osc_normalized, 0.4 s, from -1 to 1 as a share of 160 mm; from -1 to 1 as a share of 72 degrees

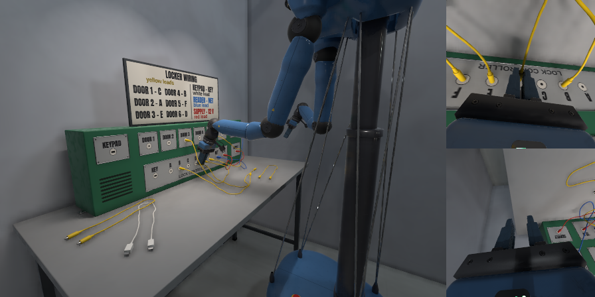R 353 -449 987, 46 7 -88, -15 99 0, 29. L 604 208 895, 39 9 -92, 0 100 10, 10. Base. Camera -135 1027 1157, 57 -80 -17, -81 -58 -2

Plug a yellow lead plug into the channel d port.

[0.000, 0.000, 0.000, 0.000, 0.000, 0.000, 0.39, 0.062, -0.006, -0.001, 0.000, 0.000, 0.000, 1.00, 0.000, 0.000, 0.000]
